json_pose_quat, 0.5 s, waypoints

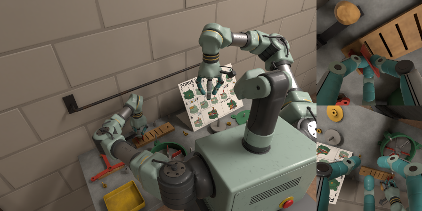R 376 -66 390, 0 0 -100, 0 100 0, 31, tips 0 -24 147, 20 12 147, -20 12 147. L 607 223 60, 7 1 -100, 21 -98 0, 0, tips 0 10 147, 6 -5 146, -5 -5 146. Base. Camera -255 320 876, 78 -20 -59, -32 -94 -10
{"right": {"position": [0.376, -0.066, 0.390], "rotation": [0.001, 0.000, -1.000, 0.001], "gripper": 0.031, "thumb": [0.000, -0.024, 0.147], "index": [0.020, 0.012, 0.147], "middle": [-0.020, 0.012, 0.147]}, "left": {"position": [0.607, 0.223, 0.060], "rotation": [0.003, -0.994, -0.105, -0.036], "gripper": 0.000, "thumb": [0.000, 0.010, 0.147], "index": [0.006, -0.005, 0.146], "middle": [-0.005, -0.005, 0.146]}, "base": [0.000, 0.000, 0.000]}

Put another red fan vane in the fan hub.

{"right": {"gripper": 0.032, "thumb": [0.000, -0.024, 0.146], "index": [0.021, 0.012, 0.147], "middle": [-0.021, 0.012, 0.147]}, "left": {"position": [0.588, 0.218, 0.086], "rotation": [0.003, -0.994, -0.106, -0.035], "gripper": 0.002, "thumb": [0.000, -0.005, 0.139], "index": [-0.011, 0.006, 0.135], "middle": [0.010, 0.007, 0.134]}}
